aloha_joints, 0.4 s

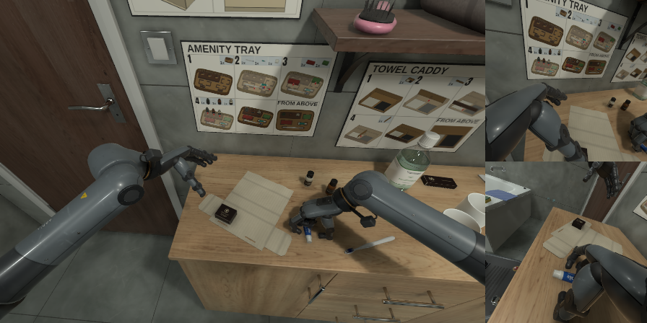R joints 24 61 -40 113 93 -66 -31, 436 -157 798, -29 3 -96, 25 97 -5, 28, tips 17 16 108, 27 77 108, 6 44 75, -13 40 67. L joints -1 53 -10 136 56 -54 59, 497 143 960, 0 -71 -71, -100 0 1, 96, tips 17 13 122, 29 -106 123, 6 -107 125, -18 -107 121. Torso joints 630. Base. Camera 130 8 1388, 70 7 -71, 10 -100 0
[-0.018, 0.926, -0.180, 2.370, 0.977, -0.934, 1.029, 1.00, 0.017, 0.013, 0.122, 0.029, -0.106, 0.123, 0.006, -0.107, 0.125, -0.018, -0.107, 0.121, 0.423, 1.061, -0.702, 1.972, 1.622, -1.147, -0.542, 0.29, 0.017, 0.016, 0.108, 0.027, 0.077, 0.108, 0.006, 0.044, 0.075, -0.013, 0.040, 0.067, 0.630, 0.000, 0.000, 0.000]

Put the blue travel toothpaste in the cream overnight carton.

[-0.017, 0.925, -0.181, 2.371, 0.976, -0.935, 1.030, 1.00, 0.017, 0.013, 0.122, 0.029, -0.106, 0.124, 0.006, -0.107, 0.125, -0.018, -0.107, 0.121, 0.419, 1.065, -0.702, 1.975, 1.621, -1.146, -0.541, 0.20, 0.017, 0.022, 0.108, 0.026, 0.069, 0.109, 0.006, 0.044, 0.075, -0.013, 0.040, 0.066, 0.630, 0.000, 0.000, 0.000]
